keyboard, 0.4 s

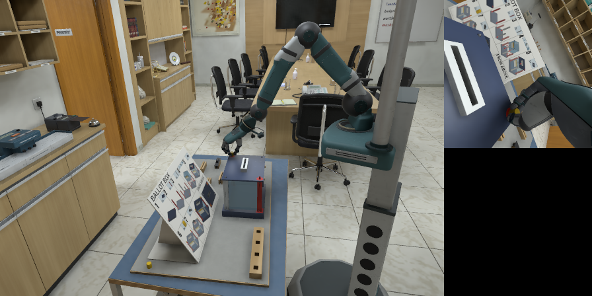R 20 590 1248, -7 96 26, -98 -2 -19, 9, tips 16 32 124, 21 54 126, 5 58 125. Base. Camera 807, -2 41 91, 100 4 0

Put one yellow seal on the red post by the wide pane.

> z5 thumb 0 -11 2 index 1 7 1 middle 0 8 2
